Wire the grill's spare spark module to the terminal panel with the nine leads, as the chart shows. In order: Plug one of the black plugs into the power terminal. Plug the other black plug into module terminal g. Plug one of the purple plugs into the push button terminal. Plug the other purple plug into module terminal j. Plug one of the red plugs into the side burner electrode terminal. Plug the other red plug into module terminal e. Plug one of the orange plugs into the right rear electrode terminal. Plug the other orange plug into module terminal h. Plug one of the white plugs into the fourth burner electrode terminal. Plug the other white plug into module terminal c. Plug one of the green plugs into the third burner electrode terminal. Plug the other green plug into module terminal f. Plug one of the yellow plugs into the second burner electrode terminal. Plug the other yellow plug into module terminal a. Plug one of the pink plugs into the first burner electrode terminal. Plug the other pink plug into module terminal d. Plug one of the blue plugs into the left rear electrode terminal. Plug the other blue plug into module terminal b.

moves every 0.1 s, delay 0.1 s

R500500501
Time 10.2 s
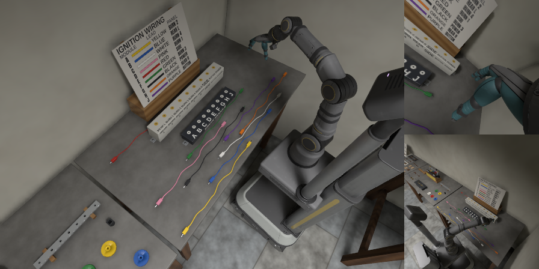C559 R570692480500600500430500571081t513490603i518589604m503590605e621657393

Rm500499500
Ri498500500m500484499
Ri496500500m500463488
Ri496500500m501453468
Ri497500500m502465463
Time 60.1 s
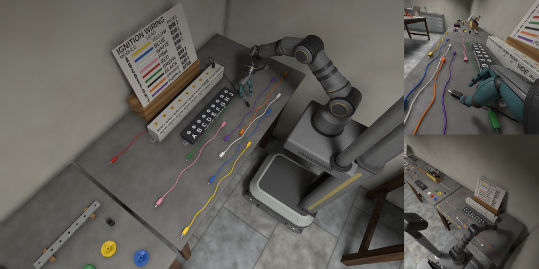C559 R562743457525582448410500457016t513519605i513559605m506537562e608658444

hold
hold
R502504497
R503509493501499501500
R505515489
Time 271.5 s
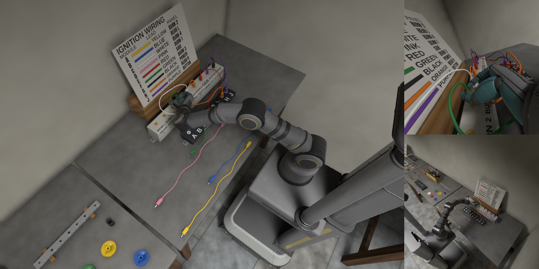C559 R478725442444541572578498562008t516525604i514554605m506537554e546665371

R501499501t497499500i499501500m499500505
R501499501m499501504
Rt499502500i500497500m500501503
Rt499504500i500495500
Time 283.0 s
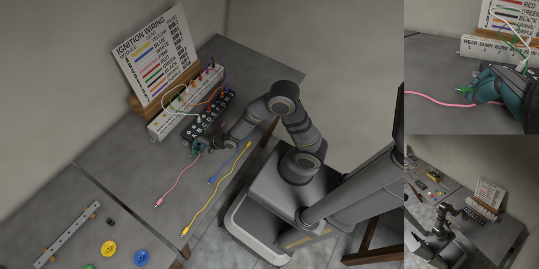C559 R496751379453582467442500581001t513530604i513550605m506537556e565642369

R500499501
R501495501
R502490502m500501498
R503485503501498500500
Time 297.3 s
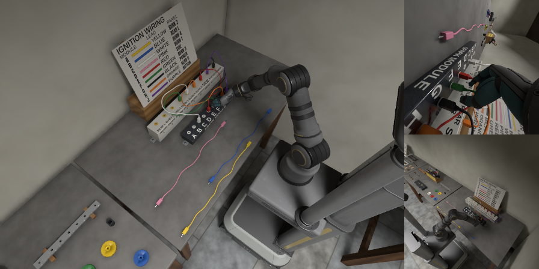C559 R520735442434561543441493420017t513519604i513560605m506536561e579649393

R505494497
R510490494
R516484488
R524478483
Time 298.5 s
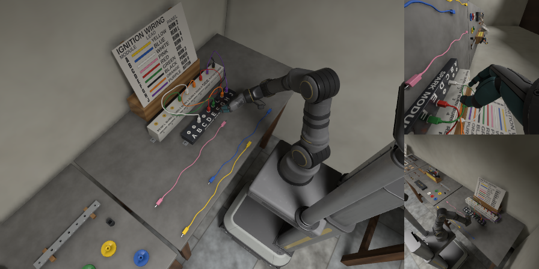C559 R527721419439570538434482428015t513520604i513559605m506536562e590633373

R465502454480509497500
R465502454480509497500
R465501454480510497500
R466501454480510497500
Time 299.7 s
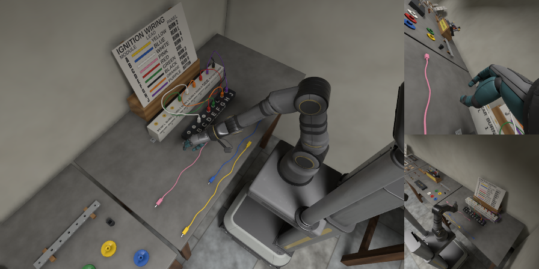C559 R490724366457590495412456483015t513520604i513559605m506536562e581632362

R488506457481511497500
R497508458482511496500
R504510458482512495500
R509511458482512495500
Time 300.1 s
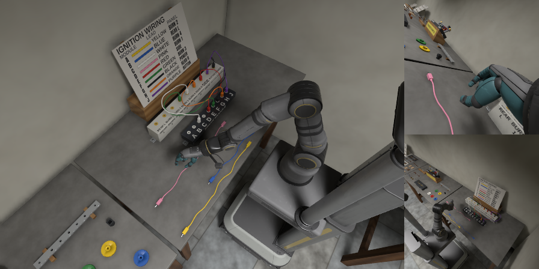C559 R485726349459589479409459505015t513520604i513559605m506536562e576634360

R511511458482512495500
R512511459482512495500
R512511459482512494500
R512512459482512494500
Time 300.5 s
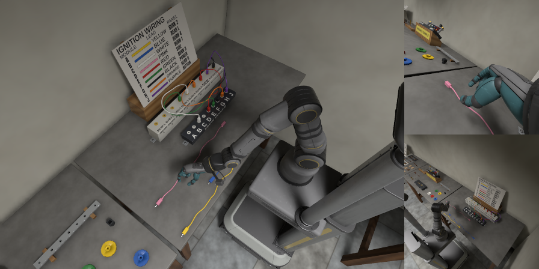C559 R488730333461585465409469527015t513520604i513559605m506536562e573635356

R511512458482513495500
R512512458482513495500
R511512459483512495500
R509514462485510495500
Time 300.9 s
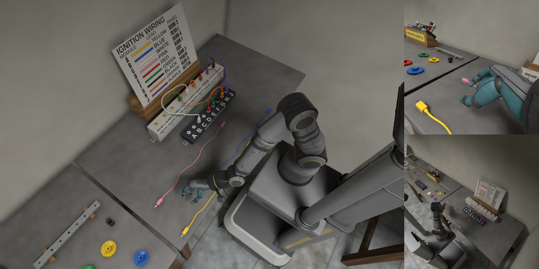C559 R492734317460579453413484547015t513520604i513559605m506536562e569636351

R506516466487509496500
R503518472490507497500
R500516480493504498500
R498514488
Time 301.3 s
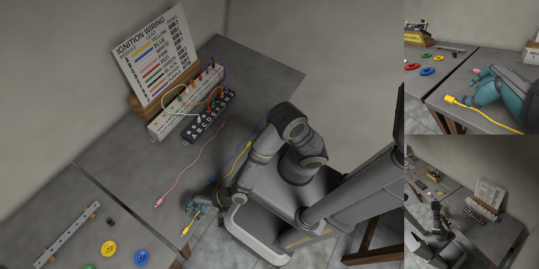C559 R495740304458572445419498559015t513520604i513559605m506536562e562641347

R498509494
R498505498
R499501501
hold
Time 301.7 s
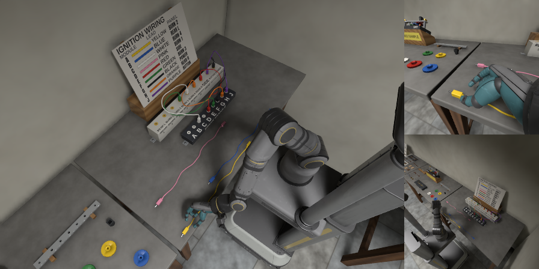C559 R494744300458571443420500560015t513520604i513559605m506536562e558645345

hold
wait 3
R500498502
hold
hold
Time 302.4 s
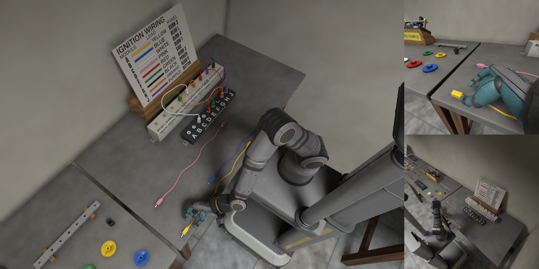C559 R494744300458571443420500560015t513520604i513559605m506536562e558645345

hold
R498503498
R496508494500501500500
R492513490
R491515488
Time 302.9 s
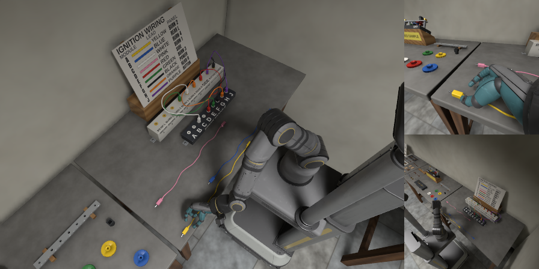C559 R493745299458571443420500560015t513520604i513559605m506536562e557646345

R491513489
R494510492
R497505496500500500500
hold
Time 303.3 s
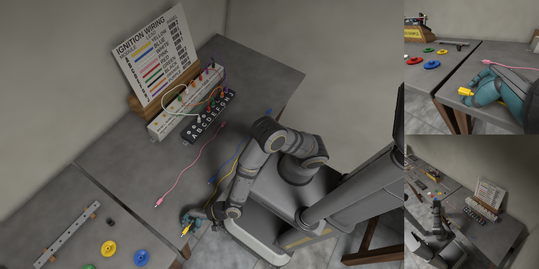C559 R490750295457571444420500560015t513520604i513559605m506536562e552651342

hold
hold
Rt499504500i500495500
hold
Rt500504500i500495500
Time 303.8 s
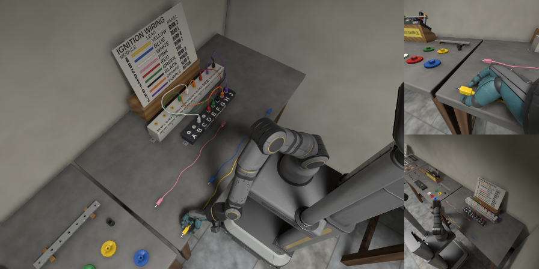C559 R490751295458571444420500560013t513521604i513557605m506536562e552652342

Rt500504500i500495500
Ri500495500
Rt500503500i501495500
Rt500504500i501494500
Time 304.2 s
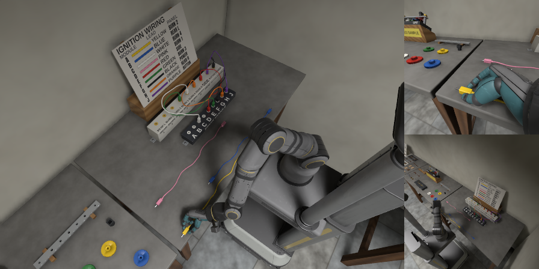C559 R490751295458571444420500560006t513526604i513551606m506536562e552652342

Rt500504500i501495500
Rt500504499i500495498
Rt501513495i502487494m500500498
Rt502521491i504479490m500500497
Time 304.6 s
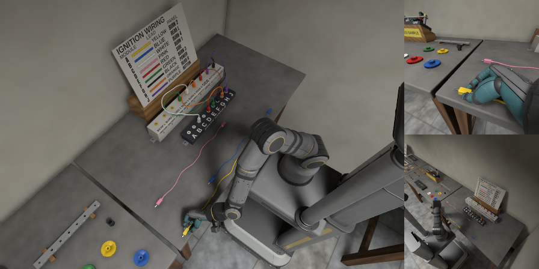C559 R490751295458571444420500560003t513527605i513548606m506536562e552652342

Rt503523490i504478489
R500497501t503523490m500500497
R501493502t503522491i504478489m500500497
R501487505501499500500
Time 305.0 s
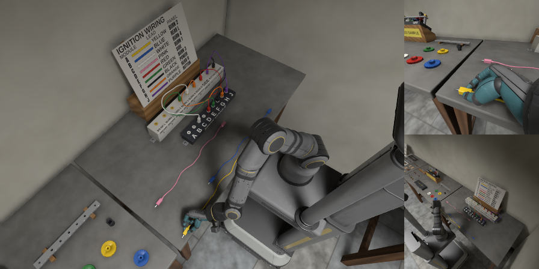C559 R490750295458571444420500560001t513529604i514548605m506536559e552652342

R500480511503498500500m500500497
R499476519506496500500
R496474528509494500500
R493475536513492500500m500500498
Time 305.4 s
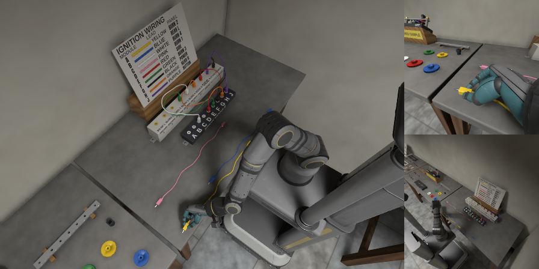C559 R490743299459574446418497558001t512528604i514548605m506537555e556646344

R490476543516490500500
R489478546519489500500
R488480548519488500500m500501499
R489480549519488500500
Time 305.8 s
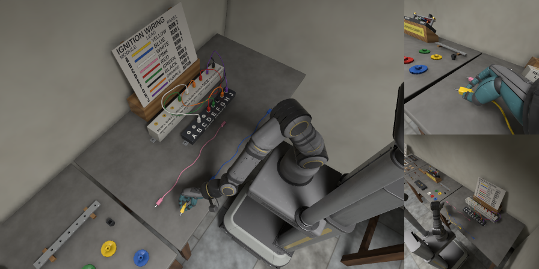C559 R487735314465584458412486545001t512528604i514548605m506537554e565639348

R490480550519489501500
R492478549519489503500
R495477549519489505500
R498476550519490507500
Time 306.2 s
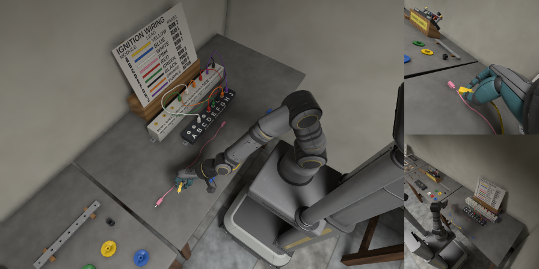C559 R483728332468591474407475527002t512528604i514548605m506538553e573635352

R501475550518490509500
R502473550517490510500
R503473550517490510500
R504473551518490510500t504522490
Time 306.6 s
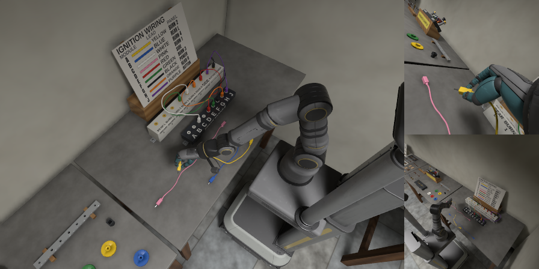C559 R483719351460591490408461508002t512528604i514548605m506538553e580632356

R504474550518490511500
R504474550518490511500
R504474550517490511500
R503475551517490510500
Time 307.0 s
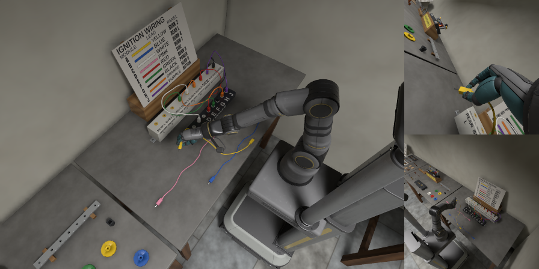C559 R484709370448585505415449487001t513529604i514548605m506538553e586630358

R503476550517490509500
R501479549518490507500
R499483547518491504500
R496489545519493500500
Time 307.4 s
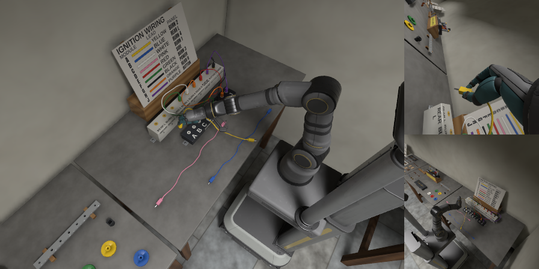C559 R484701388438577515424446465001t513529604i514548605m506538553e587631362

R492495542519495495500
R489499539519497492500
R487502538519498489500
R487503537519498489500
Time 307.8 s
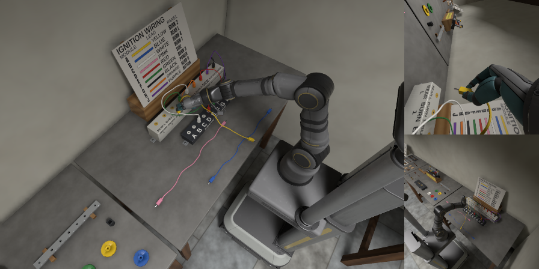C559 R481699403441575530424461449001t513529604i514548605m506538553e584632367

R487504537520498488500
R487506537519498489500
R487509534518498490500
R488515531514499492500
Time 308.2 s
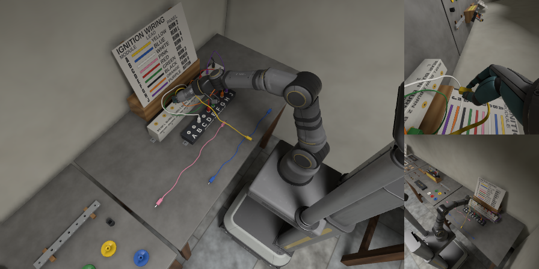C559 R476701417451574546421486440001t513529604i514548605m506538553e578636371

R488523526511499494500
R489531522507499496500
R490537518
R491538514
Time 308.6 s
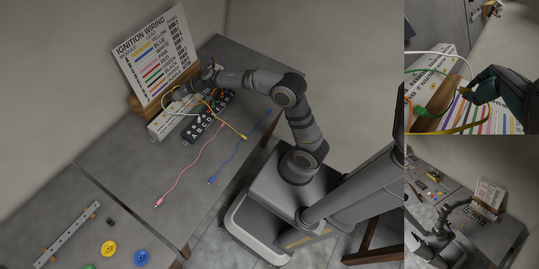C559 R472710427456571555422500437001t513529604i514548605m506538553e570642376

R493535510
R495528506
R498519503
R499511501
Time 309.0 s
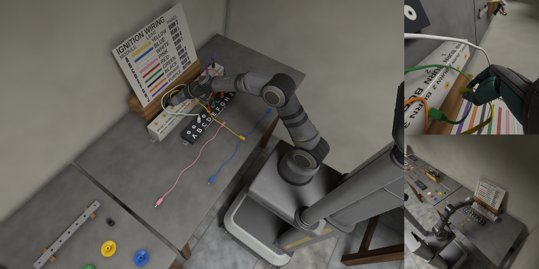C559 R469722430456571555422500437001t513529604i514548605m506538553e566648382

R500504501
hold
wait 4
R501500499
hold
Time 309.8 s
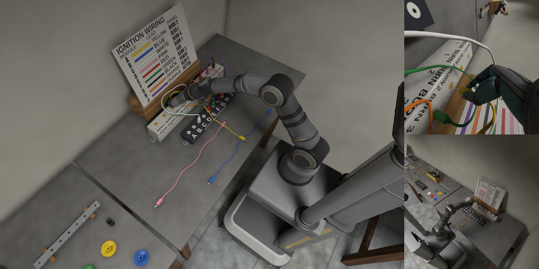C559 R469724430456571555422500437001t513529604i514548605m506538553e565650384

Rt504522491
hold
hold
hold
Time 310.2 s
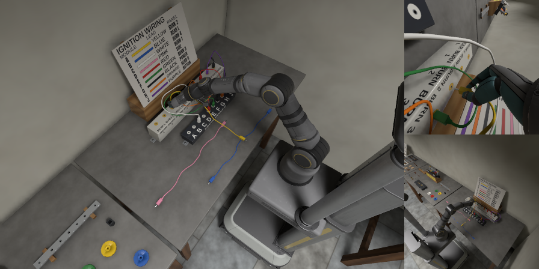C559 R469724430456571555422500437002t514528604i514548605m506538553e565650384

hold
hold
R500500501499500500500
R500500500498500499500
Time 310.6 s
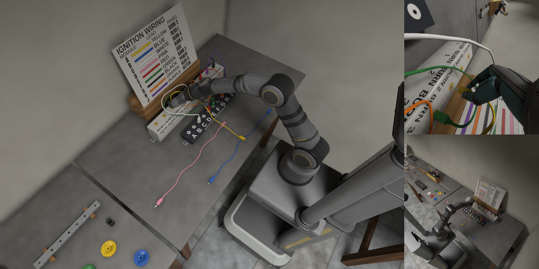C559 R469724430456571555422500437002t514528604i514548605m506538553e565650384

R500502500
R500503500499500500500
R500504501
R501504501
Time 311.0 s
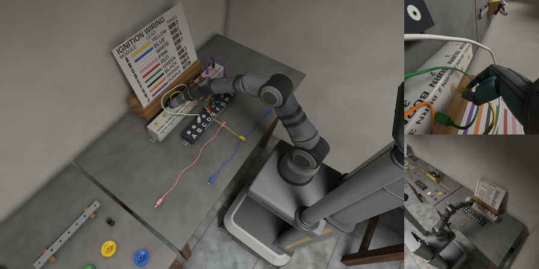C559 R469725430456572554422499437002t514528604i514548605m506538553e564650384

R501505501
R501506500
R500507500
R500507500
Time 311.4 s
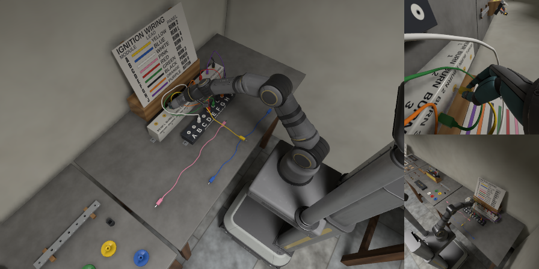C559 R469727430456572554422499437002t514528604i514548605m506538553e564651385

R500508500
R501509500
hold
hold
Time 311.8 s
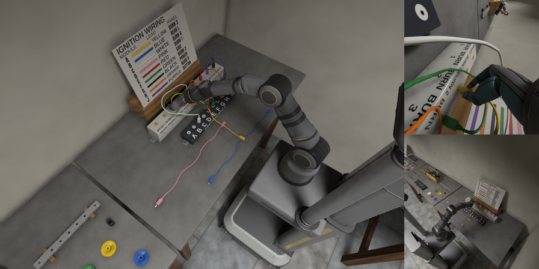C559 R469728430456572554422499437001t514529604i514548605m506538553e564652385

R500504502
hold
hold
R500501501t503517494i503483493
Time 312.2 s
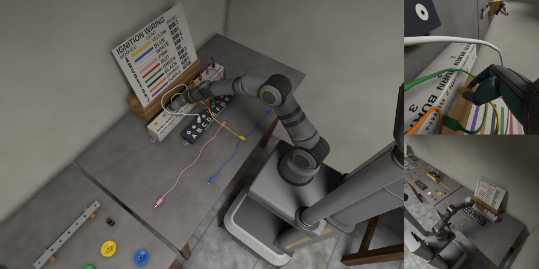C559 R469729430455572554422498437001t513529604i514548605m506538553e564652386

R500499501t501506498i501494498
R500498501t500499500i500501500
R500497501t500499500i500501500
R500494501t500498500i500501500
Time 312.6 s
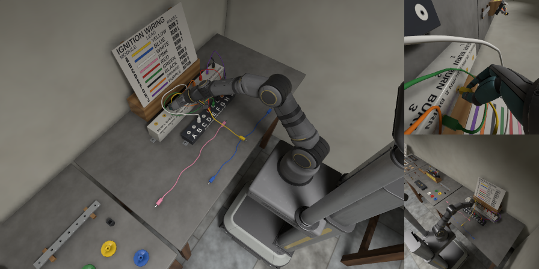C559 R469728430456572554422499437004t513527604i513550605m506538553e564652385

R500490501t500498500i500502500
R500488502t500497500i500503500
R501489503
R501493503t500499500i500503500m500500502
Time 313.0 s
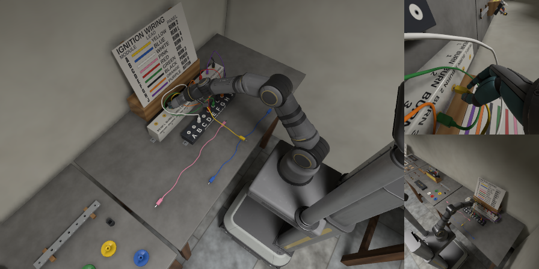C559 R469725430456572553422499437008t513524604i513552605m506538553e564651384

Rm500499506
Rm500498506
Rm500500505
Ri499500500m499500504
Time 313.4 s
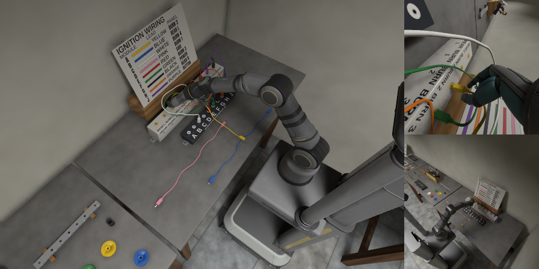C559 R469724431456572554422499437009t513524604i513555605m506536558e565650384

Rt500502501i500497500
Rt500504501i500495500
Ri500494500
Rt499506500i500494500
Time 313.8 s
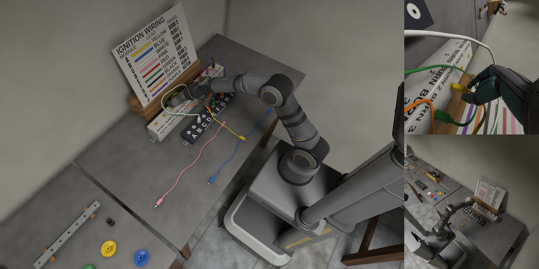C559 R469724431456572554422499437005t513526605i513552606m505536562e565650384

Rt500506500i501494500
Rt500506500i501494500
R500500500t500506500
R500503500t500506498i501493498
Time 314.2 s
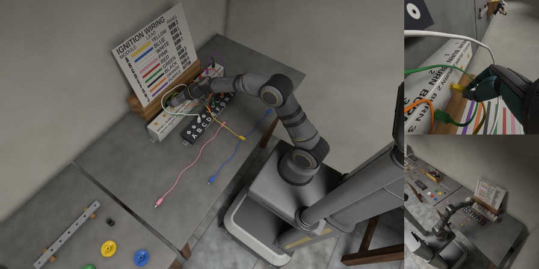C559 R469724431456572554422499437000t513531605i514547606m505536562e565650384

R499506500t501513495i502486495m500500498
R500509501t502519493i503480492m501500497
R501511502t503520492i504479491
R502513502m500500497
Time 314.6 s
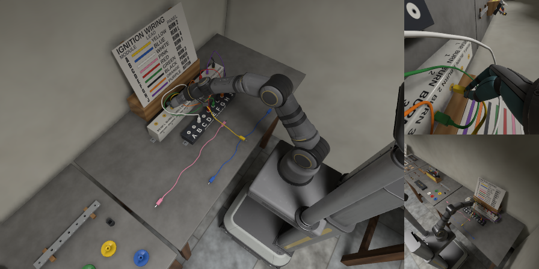C559 R469725430455572554422498437000t510533605i514546606m505536560e564651384

R502515503m500500497
R502516503t505513496i503485495
R502517504t505509497i502489496m500500498
R501516503
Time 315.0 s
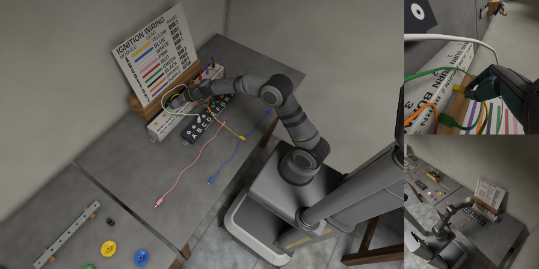C559 R469726430455571554422498437000t510533605i516546606m505536557e564651385

R502518503t503510497m500501500
hold
R501515504
R500509504m500500501
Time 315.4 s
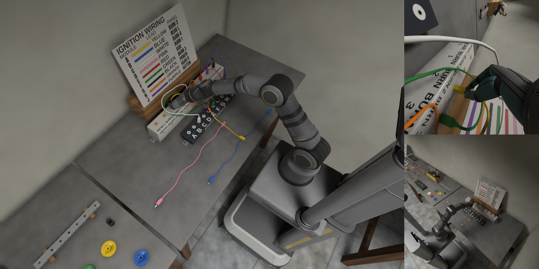C559 R470726430454571554422497437000t509532605i513546606m505537556e565652386

R499503504
R498498503
R498496503
R499496502
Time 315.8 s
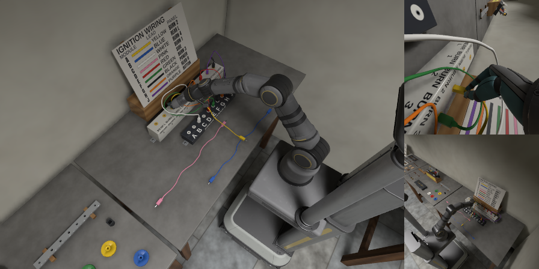C559 R469726430455572553422498437000t510532605i514545606m505537557e564651385

hold
Rt502513496i502487496
Rt502514495i502486495m500500499
Rt502515495i502485494
